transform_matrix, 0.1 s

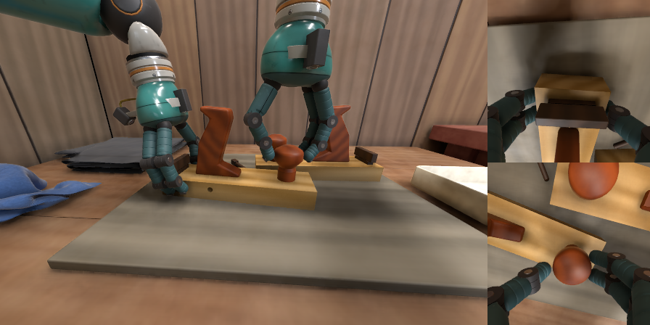R 420 -94 89, -1 2 -100, 16 -99 -2, 42, tips 0 -29 144, 12 31 146, -12 29 146. L 466 65 36, -6 -20 -98, 97 -26 0, 62, tips 0 42 145, 12 -37 146, -12 -38 146. Base. Head -5 20. Camera 189 -9 156, 94 -9 -34, -10 -100 0
right matrix: 0.987 0.162 -0.007 0.420 0.162 -0.987 0.021 -0.094 -0.003 -0.021 -1.000 0.089; gripper: 0.042; thumb: 0.000 -0.029 0.144; index: 0.012 0.031 0.146; middle: -0.012 0.029 0.146
left matrix: 0.256 0.965 -0.056 0.466 0.943 -0.262 -0.203 0.065 -0.211 -0.001 -0.978 0.036; gripper: 0.062; thumb: 0.000 0.042 0.145; index: 0.012 -0.037 0.146; middle: -0.012 -0.038 0.146
base: 0.000 0.000 0.000
head: -0.095 0.347

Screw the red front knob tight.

right matrix: 0.928 0.372 -0.006 0.420 0.372 -0.928 0.019 -0.095 0.001 -0.020 -1.000 0.089; gripper: 0.043; middle: -0.012 0.030 0.146
left matrix: 0.255 0.965 -0.055 0.466 0.944 -0.261 -0.203 0.064 -0.211 0.000 -0.978 0.036; gripper: 0.048; thumb: 0.000 0.013 0.139; index: 0.012 -0.014 0.141; middle: -0.012 -0.014 0.140
